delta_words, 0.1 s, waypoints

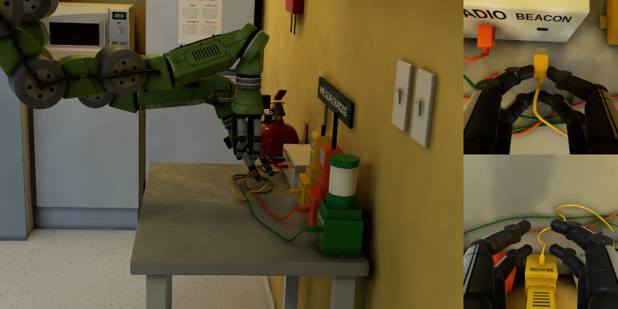R 47 410 1582, 1 100 0, -15 0 99, 24, tips 18 -20 147, 18 20 146, -18 20 146, -18 -20 147. L 102 514 1758, 51 86 -1, 6 -5 -100, 10, tips 18 13 145, 18 -14 146, -18 -5 145, -18 4 145. Base. Camera 552, 1 26 97, 100 -3 0

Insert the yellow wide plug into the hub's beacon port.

R away 1 ccw 1 open 1t500500500i500500500m500500500r500500500 L right 12 down 2 away 1 tipaway 3 tipleft 1 close 10t500461471i500552453m500548452r500453452 B500500500
